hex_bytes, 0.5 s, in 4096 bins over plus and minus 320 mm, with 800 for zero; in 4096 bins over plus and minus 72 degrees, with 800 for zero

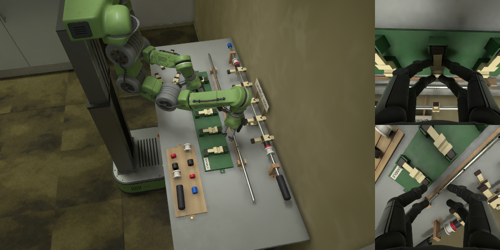R 193 1096 714, 0 100 1, 58 0 81, 38, tips 18 -27 147, 18 27 146, -18 27 146, -18 -27 146. L 61 1177 1019, 36 93 6, -16 0 99, 21, tips 19 18 146, 18 -19 146, -18 -11 146, -18 10 146. Base. Camera 1231, -1 82 57, 100 1 0

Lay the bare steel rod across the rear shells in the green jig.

80084C8707E37E7940C828008277FD8007D97FD8007DB7FD8008287FD78A81C79380A8258EEC778008058078007FE8078007DF807800827805800800800
